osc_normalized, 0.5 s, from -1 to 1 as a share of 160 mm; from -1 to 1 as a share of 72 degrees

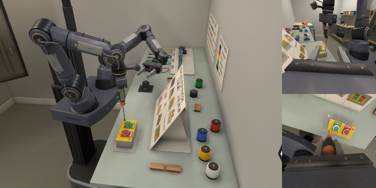R 348 -210 213, -1 1 -100, 55 -84 -1, 32. L 386 12 230, -25 -97 -8, -97 25 0, 56. Base. Camera 757 -1015 769, -31 80 -52, 94 33 -4

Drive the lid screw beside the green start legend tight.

[0.009, 0.000, 0.053, -0.001, 0.001, 0.304, 1.00, 0.002, -0.001, -0.001, 0.000, 0.000, 0.000, -0.02, 0.000, 0.000, 0.000]
